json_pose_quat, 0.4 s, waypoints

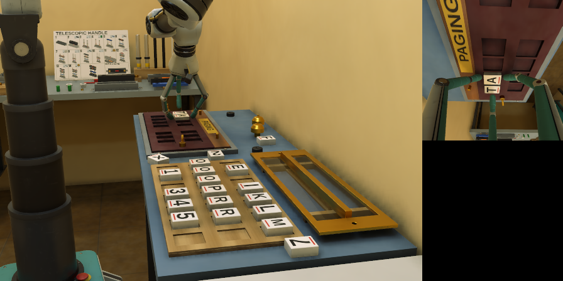R 422 45 36, 6 40 -91, -80 57 20, 58, tips 0 -36 199, 31 18 199, -29 17 199. Base. Camera 26 -1263 360, 34 90 -29, 94 -35 0
{"arm": {"position": [0.422, 0.045, 0.036], "rotation": [0.116, -0.430, 0.879, 0.172], "gripper": 0.058, "thumb": [0.000, -0.036, 0.199], "index": [0.031, 0.018, 0.199], "middle": [-0.029, 0.017, 0.199]}, "base": [0.000, 0.000, 0.000]}

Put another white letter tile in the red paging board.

{"arm": {"position": [0.422, 0.044, 0.055], "rotation": [0.115, -0.429, 0.879, 0.172], "gripper": 0.008, "thumb": [0.000, -0.013, 0.193], "index": [0.003, 0.001, 0.191], "middle": [-0.003, 0.001, 0.191]}}
